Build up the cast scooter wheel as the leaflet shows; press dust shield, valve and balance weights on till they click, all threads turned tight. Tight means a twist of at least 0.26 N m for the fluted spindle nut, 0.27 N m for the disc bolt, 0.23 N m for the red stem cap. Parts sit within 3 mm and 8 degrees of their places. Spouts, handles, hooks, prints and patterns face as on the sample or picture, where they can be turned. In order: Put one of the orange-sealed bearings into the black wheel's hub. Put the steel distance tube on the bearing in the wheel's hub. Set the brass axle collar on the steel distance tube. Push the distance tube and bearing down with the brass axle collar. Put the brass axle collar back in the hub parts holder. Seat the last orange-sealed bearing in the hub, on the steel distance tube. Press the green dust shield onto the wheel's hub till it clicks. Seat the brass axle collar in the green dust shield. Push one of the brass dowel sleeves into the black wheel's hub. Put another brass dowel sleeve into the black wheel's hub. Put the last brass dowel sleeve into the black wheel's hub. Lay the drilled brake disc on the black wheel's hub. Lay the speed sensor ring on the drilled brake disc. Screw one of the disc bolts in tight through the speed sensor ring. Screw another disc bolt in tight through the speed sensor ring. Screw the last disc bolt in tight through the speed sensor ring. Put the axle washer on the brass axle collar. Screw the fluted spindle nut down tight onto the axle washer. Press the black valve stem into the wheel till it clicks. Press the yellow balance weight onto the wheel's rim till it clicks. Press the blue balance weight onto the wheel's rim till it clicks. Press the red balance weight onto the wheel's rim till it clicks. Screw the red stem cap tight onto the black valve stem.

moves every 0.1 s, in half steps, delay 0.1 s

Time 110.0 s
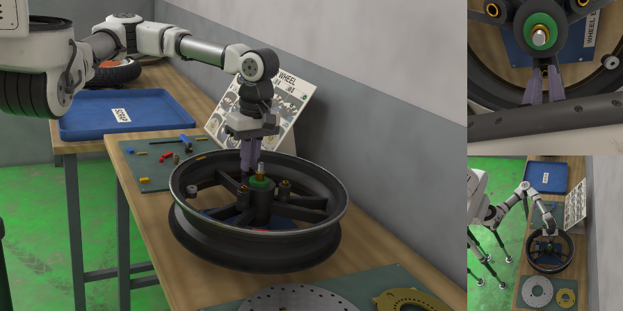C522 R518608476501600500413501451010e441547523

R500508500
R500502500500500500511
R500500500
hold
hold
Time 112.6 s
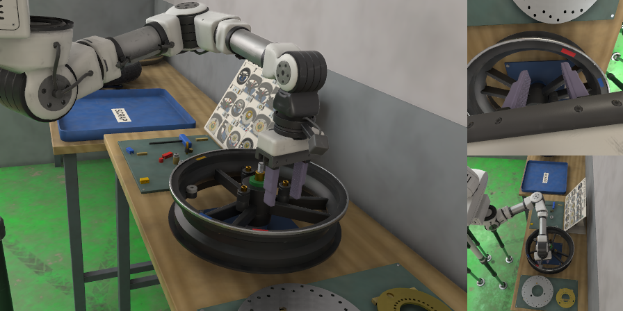C522 R532599420500600500416501445049e484536497

R524520398500496500500
R523522400498496499500
R524526402498496499500
R521544412
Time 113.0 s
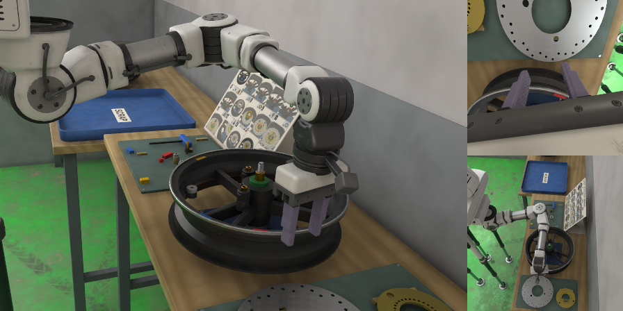C522 R538604398500600500418500443049e498539479

R518562424501498498500
R514574447
R509576471
R502562488498498499500
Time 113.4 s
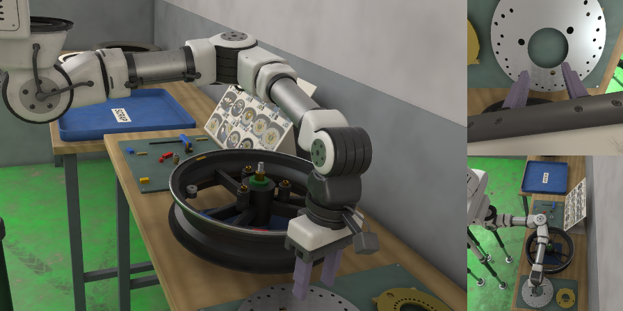C522 R541620386500600501418501442049e505547468

R501540498
R500516500
R500504500
hold
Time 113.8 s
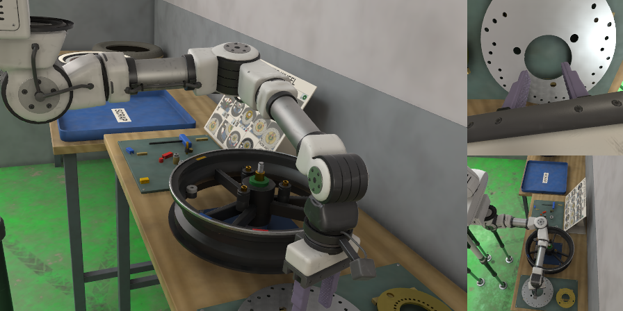C522 R541625385501600500419501441049e505550467

hold
R498510495500502500500
R495522490500504500500
R497536492
R499544497
